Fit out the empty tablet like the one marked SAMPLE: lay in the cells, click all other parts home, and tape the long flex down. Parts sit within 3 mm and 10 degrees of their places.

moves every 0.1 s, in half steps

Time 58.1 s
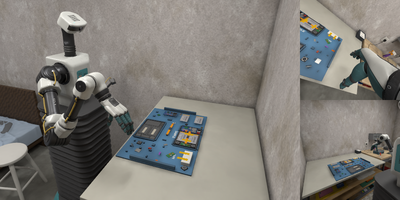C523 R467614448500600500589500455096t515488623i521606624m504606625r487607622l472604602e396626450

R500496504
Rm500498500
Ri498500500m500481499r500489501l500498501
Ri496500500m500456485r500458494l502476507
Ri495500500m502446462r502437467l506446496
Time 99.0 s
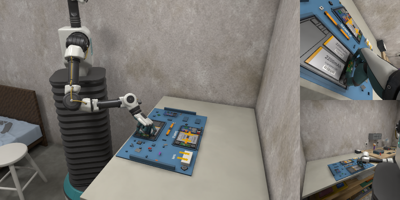C523 R493662502492598481594500465026t516519607i516574607m506545563r490542556l478541551e393614513

R500504502
hold
hold
hold
Rt500506498i501494499
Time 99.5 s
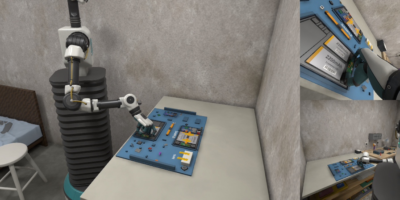C523 R493663502493598481594500465026t516519607i516574607m506545563r490542556l478541551e393614513

Rt500502500i500498500
Rt499499500i500501500
Rt499497501i500503500
hold
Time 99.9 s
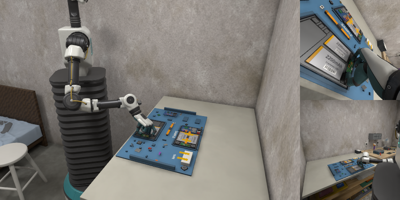C523 R493663502493598480594500465027t515518607i516575607m506545563r490542556l478541551e393614513

Rt501499500m500500501
Rt499500500
R500488502
R498478502502500500500t501500500
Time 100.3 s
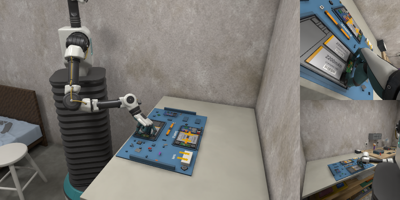C523 R493662502493598481594500465029t514517607i516577607m506545564r490542556l478541551e393614513

R486478503514502503500m500499503r500498502l500499502
R470488504526502506500m500499506r500498506l500498505
R460498503534502508500m500499507l500499504
R460502503534502508500m500500506l501498503
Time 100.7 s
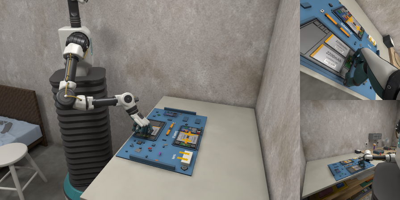C523 R486661503489599498593510465029t516517607i516577607m506543571r490540562l478540555e390604501

R474504504524502506500m500500504r500500502l501499504
R490506505r500500502l501500504
R500512502502500502500m500500501r500500502
R500518500500500506500m500500501r500500502
